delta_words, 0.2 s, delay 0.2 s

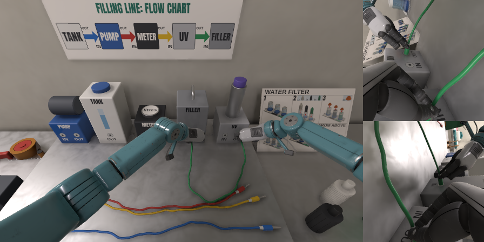R 259 529 494, -3 81 59, -100 0 -4, 0, tips 19 35 125, 17 52 126, 6 44 70. L 46 530 493, -8 81 58, -99 0 -13, 0, tips 19 -37 125, 17 -55 126, 7 -45 63. Base. Head 0 41. Camera 600, 0 65 76, 100 0 0

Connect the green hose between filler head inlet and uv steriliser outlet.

R down 3 near 5 tipaway 1 open 3t496495499i499510500m500500504 L left 2 down 2 near 2 tipaway 1 ccw 1t496505498i498494499m500500506 B501500500
